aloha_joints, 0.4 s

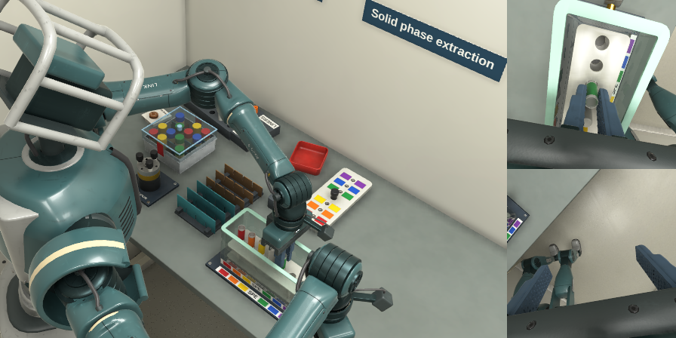R joints 103 77 -83 110 -80 108 -145, 381 -380 277, 0 0 -100, 0 -100 0, 110. L joints 97 0 -108 77 -78 74 14, 453 -67 113, 0 -1 -100, -87 -50 1, 15. Torso joints 442. Base. Camera 59 -855 1188, 27 68 -68, 95 -32 6
[1.700, -0.007, -1.891, 1.345, -1.360, 1.286, 0.253, 0.14, 1.799, 1.343, -1.441, 1.923, -1.400, 1.882, -2.532, 1.00, 0.442, 0.000, 0.000, 0.000]

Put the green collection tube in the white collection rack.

[1.700, -0.006, -1.891, 1.345, -1.360, 1.286, 0.253, 0.27, 1.799, 1.343, -1.441, 1.923, -1.399, 1.882, -2.532, 1.00, 0.442, 0.000, 0.000, 0.000]
